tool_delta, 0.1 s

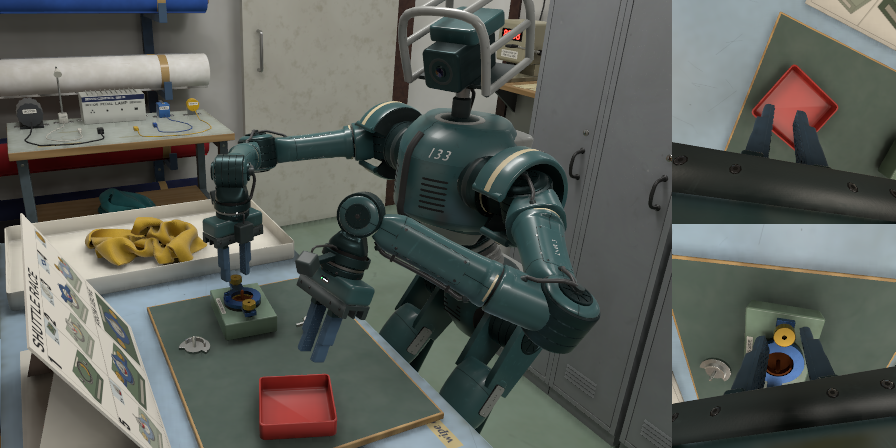R -183 567 1082, 1 100 -1, 71 0 70, 36. L -17 511 743, -30 93 -22, -60 -1 80, 22. Base. Camera 659, 1 39 92, 100 -3 0

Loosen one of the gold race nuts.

R500500514500500500500 L500500500
